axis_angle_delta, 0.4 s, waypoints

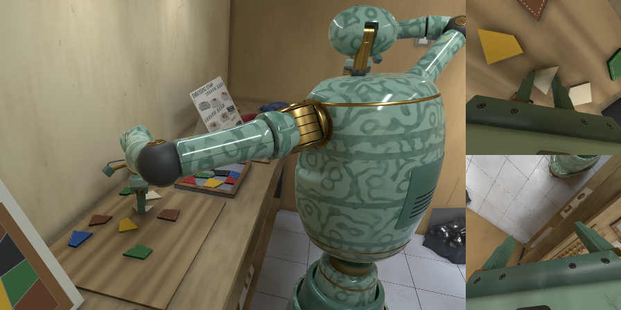R 307 -362 311, 0 0 -100, 0 100 0, 110. L 442 467 25, 0 0 -100, 88 -48 -1, 34. Base. Camera -384 827 585, 69 -60 -40, -64 -77 4

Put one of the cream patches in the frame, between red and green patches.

right position: 0.0 0.0 0.0
left position: 0.4 -1.2 2.1; rotation: 0.00 0.00 1.00 6.4; gripper: 2.9
